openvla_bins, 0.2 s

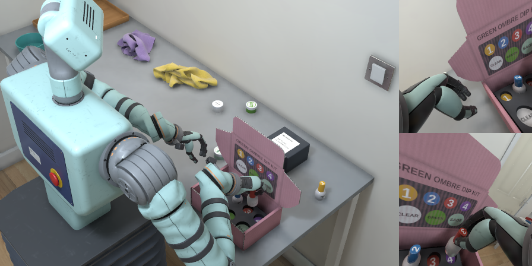R 156 168 1573, 18 42 89, 98 -19 -10, 11, tips 12 25 104, 17 50 106, 3 48 105. L -1 74 1694, 29 81 51, -66 55 -51, 22, tips 12 -22 105, 17 -57 105, 3 -56 105. Base. Camera 2070, 0 -75 -67

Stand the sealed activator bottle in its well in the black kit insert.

124 132 153 128 128 128 0 128 128 128 128 128 128 128 128 128 122 116 157 122 134 135 68 128 128 128 128 128 128 128 128 128 128 128 128
